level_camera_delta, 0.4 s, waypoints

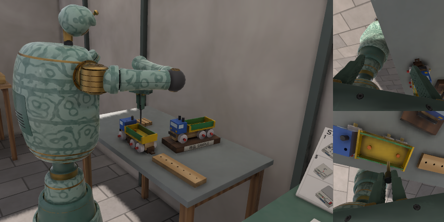R -113 427 1378, 1 100 -1, 92 -1 -39, 12. L -427 435 1670, 5 94 -34, 99 0 17, 90. Base. Camera 658, 1 31 95, 100 -4 0

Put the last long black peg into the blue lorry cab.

R416501600501509500488 L500500500500500500500 B500500500
